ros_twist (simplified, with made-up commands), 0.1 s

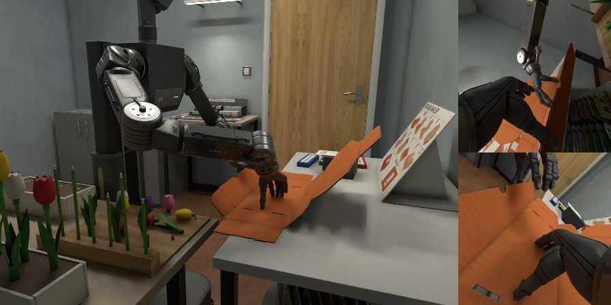R 535 -184 62, 1 3 -100, 13 99 3, 81, tips 13 -11 103, 18 89 104, 3 89 104, -11 90 102, -24 88 86. L 441 -70 122, 63 -23 -74, -39 73 -56, 81, tips 16 14 102, 18 -88 105, 4 -89 106, -10 -90 102, -23 -88 86. Base. Camera 723 -1075 413, -32 92 -23, 95 33 0

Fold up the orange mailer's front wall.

right_twist: {linear: {x: 0.000, y: 0.000, z: 0.000}, angular: {x: 0.00, y: 0.00, z: 0.00}}
right_gripper: {position: 0.081}
right_thumb: {thumb_x: 0.000, thumb_y: 0.000, thumb_z: 0.000}
right_index: {index_x: 0.000, index_y: 0.000, index_z: 0.000}
right_middle: {middle_x: 0.000, middle_y: 0.000, middle_z: 0.000}
right_ring: {ring_x: 0.000, ring_y: 0.000, ring_z: 0.000}
right_little: {little_x: 0.000, little_y: 0.000, little_z: 0.000}
left_twist: {linear: {x: 0.119, y: -0.007, z: 0.039}, angular: {x: 0.02, y: 0.33, z: 0.07}}
left_gripper: {position: 0.075}
left_thumb: {thumb_x: -0.001, thumb_y: -0.010, thumb_z: 0.010}
left_index: {index_x: 0.000, index_y: 0.000, index_z: 0.000}
left_middle: {middle_x: 0.000, middle_y: 0.000, middle_z: 0.000}
left_ring: {ring_x: 0.000, ring_y: 0.000, ring_z: 0.000}
left_little: {little_x: 0.000, little_y: 0.000, little_z: 0.000}
cmd_vel: {linear: {x: 0.000, y: 0.000}, angular: {z: 0.00}}
